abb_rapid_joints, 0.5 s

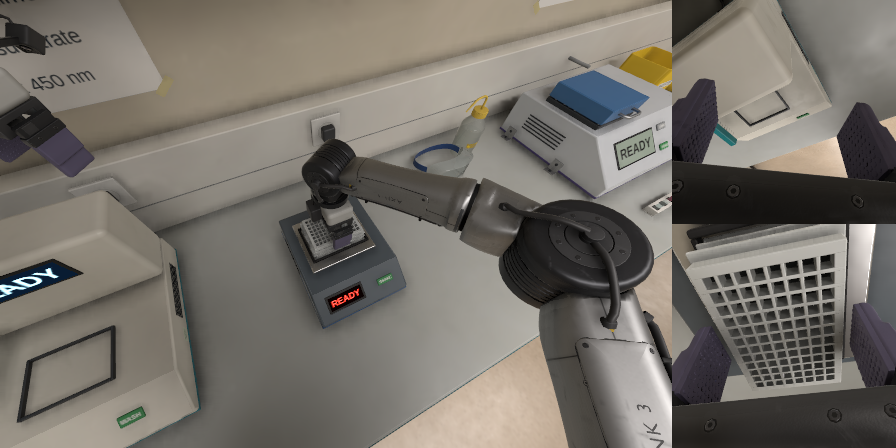R joints 95 -2 -101 73 -83 80 -56, 529 112 129, 0 0 -100, -76 -65 0, 94. L joints 0 117 16 108 120 -96 23, 378 463 380, 0 0 -100, 0 -100 0, 94. Torso joints 352. Base. Camera 228 19 609, 53 15 -84, 27 -96 0
T_ROB_R: MoveAbsJ [94.5,-2.2,-101.5,73.4,-82.5,80.3,-56.0], vmax, fine, tool0;
T_ROB_R: g_MoveTo 93.9;
T_ROB_L: MoveAbsJ [-0.3,116.6,16.4,107.8,120.2,-95.6,23.3], vmax, fine, tool0;
T_ROB_L: g_MoveTo 94.0;
Set_torso [352.4];
Set_base [0.0,0.0,0.0];

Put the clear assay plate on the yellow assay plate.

T_ROB_R: MoveAbsJ [97.0,-2.0,-99.7,73.8,-80.7,82.6,-55.9], vmax, fine, tool0;
Set_base [-0.1,0.1,0.0];
